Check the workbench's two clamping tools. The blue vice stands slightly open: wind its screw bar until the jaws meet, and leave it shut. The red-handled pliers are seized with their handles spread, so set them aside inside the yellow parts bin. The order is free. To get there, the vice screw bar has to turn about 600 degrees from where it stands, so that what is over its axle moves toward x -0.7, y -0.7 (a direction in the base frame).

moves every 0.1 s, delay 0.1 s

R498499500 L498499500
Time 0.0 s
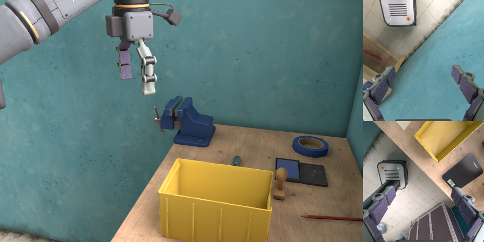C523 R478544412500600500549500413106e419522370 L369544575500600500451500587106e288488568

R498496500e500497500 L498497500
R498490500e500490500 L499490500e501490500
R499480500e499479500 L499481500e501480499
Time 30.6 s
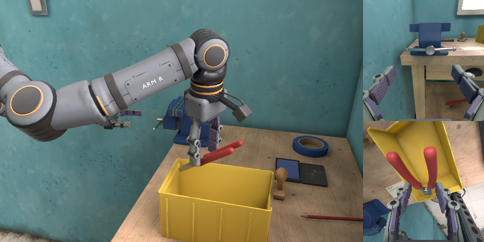C523 R513581412501599512432510428050e436549392 L457620550597497478477500403106e334593526

R498498500
R498500500499500500500
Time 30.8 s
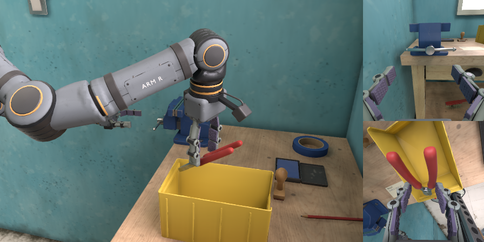C523 R513581412501599512432510428050e436549392 L457620550597497478477500403106e334593526

R498506500499500501500
R498515501498500503500
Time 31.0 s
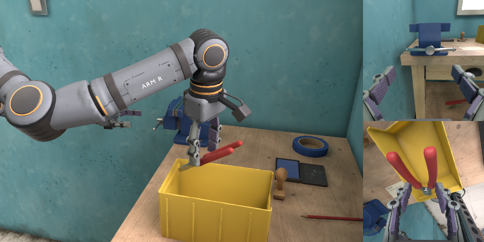C523 R513581412501599512432509428050e436549392 L457620550597497478477500403106e334593526

R498527501498499505500
R498538501498499506500
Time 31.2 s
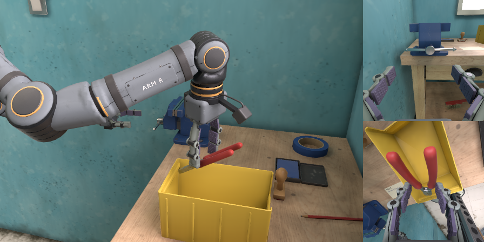C523 R513584412499599511431508428050e437551394 L457620550597497478478500403106e334593526

R498546501498499507500
R498550501498499506500
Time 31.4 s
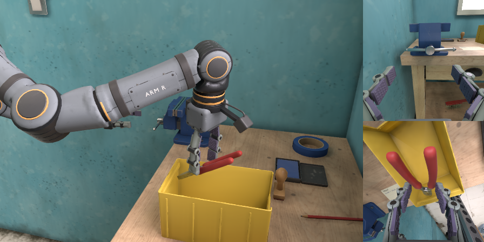C523 R513590412495599510432504427050e437553397 L457620550597497478478500403106e334593526

R498548501
R498544501
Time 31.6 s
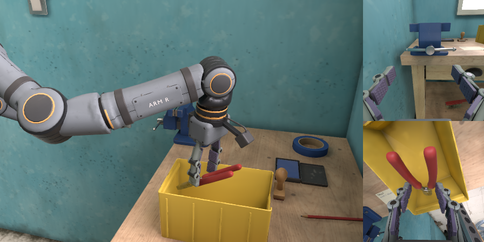C523 R513598412491599510432501427050e438555400 L457620550597497478478500403106e334593526

R499536500
R500530499
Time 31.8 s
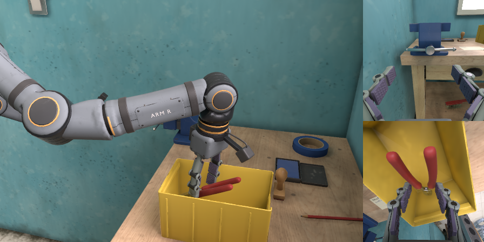C523 R513605412490599509432500426050e437557402 L457620550597497478478500403106e334593526

R503525497
R505523496500500500500
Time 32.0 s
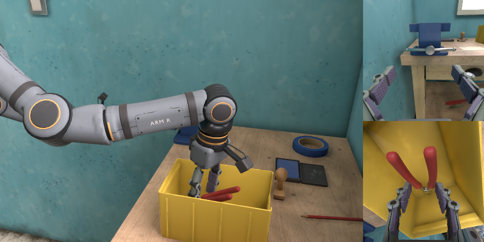C523 R514610412490599509432500426050e438558403 L457620550597497478478500403106e334593526

R505523496
R504522497
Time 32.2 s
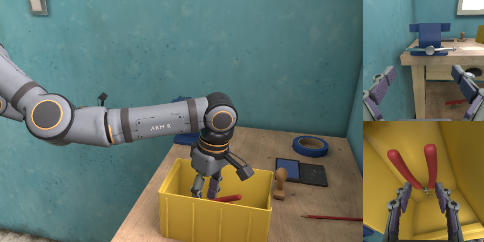C523 R514613411490599509432500426050e438558404 L456620550597497478478500403106e334593526

R503521499
R502518499499500499513
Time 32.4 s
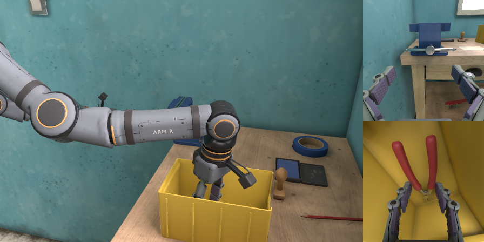C523 R515618411490599510432500426049e440558407 L457620550597497478478500403106e334593526

R501512500
R499506500
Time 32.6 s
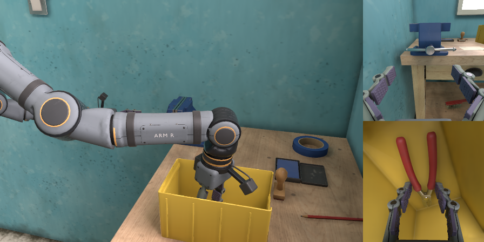C523 R516621410490599509432500426049e441558409 L457620550597497478478500403106e334593526

hold
hold
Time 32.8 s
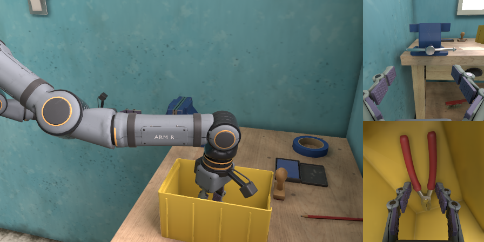C523 R516622411490599509432500426060e441558409 L456620550597497478478500403106e334593526

hold
hold
